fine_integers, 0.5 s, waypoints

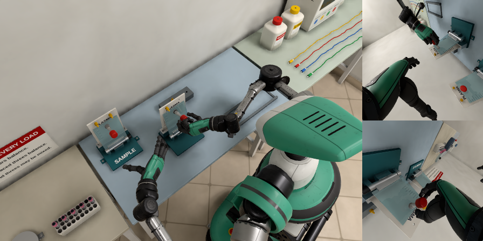R 503 58 190, 95 -18 -24, 12 96 -27, 35, tips 15 22 124, 23 72 125, 6 72 125, -10 40 66, -21 39 59. L 469 327 327, 95 -18 -25, 19 98 1, 96, tips 15 27 114, 21 -121 115, 4 -122 115, -13 -122 112, -28 -117 92. Base. Camera 79 531 1201, 36 -38 -85, -76 -65 -3
50304,5831,19046,-859,18279,-3372,3503,1501,2163,12409,2342,7164,12520,626,7168,12531,-980,4007,6619,-2142,3889,5946,46851,32690,32674,1764,18164,-1263,9600,1477,2741,11389,2107,-12096,11458,365,-12168,11533,-1305,-12242,11199,-2818,-11697,9242,0,0,0

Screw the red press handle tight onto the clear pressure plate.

50321,5957,19167,-10531,16588,-10371,3548,1473,2121,12409,2434,7176,12516,627,7178,12531,-984,4012,6623,-2128,3867,5956,46845,32704,32666,1767,18167,-1268,9600,1495,2793,11336,2113,-12093,11462,364,-12170,11528,-1299,-12258,11191,-2856,-11849,9151,-6,-2,3
